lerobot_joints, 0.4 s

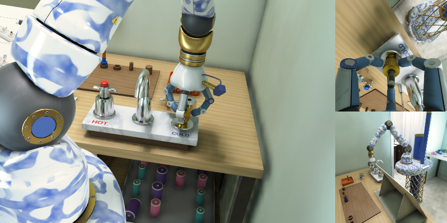R joints 47 33 24 112 -21 39 -121, 443 -195 923, 0 0 -100, -36 93 0, 36, tips 0 -27 131, 22 13 132, -23 13 132. Torso joints 583. Base. Camera -282 -191 1372, 85 4 -52, 11 -99 10
{"j1.pos": 47.0, "j2.pos": 33.5, "j3.pos": 24.5, "j4.pos": 112.0, "j5.pos": -21.2, "j6.pos": 38.7, "j7.pos": -120.7, "grip.pos": 25, "thumb_x.pos": 0.0, "thumb_y.pos": -26.7, "thumb_z.pos": 131.4, "index_x.pos": 22.0, "index_y.pos": 12.6, "index_z.pos": 132.3, "middle_x.pos": -22.6, "middle_y.pos": 12.9, "middle_z.pos": 132.0, "t1.pos": 582.5, "forward.pos": 0.0, "left.pos": 0.0, "turn_left.pos": 0.0}

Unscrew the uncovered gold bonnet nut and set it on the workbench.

{"j1.pos": 37.3, "j2.pos": 31.6, "j3.pos": 12.7, "j4.pos": 112.2, "j5.pos": -11.2, "j6.pos": 37.1, "j7.pos": -82.0, "grip.pos": 27, "thumb_x.pos": 0.0, "thumb_y.pos": -27.1, "thumb_z.pos": 131.9, "index_x.pos": 23.8, "index_y.pos": 14.0, "index_z.pos": 132.3, "middle_x.pos": -23.3, "middle_y.pos": 13.2, "middle_z.pos": 131.7, "t1.pos": 582.5, "forward.pos": 0.1, "left.pos": 0.1, "turn_left.pos": 0.0}
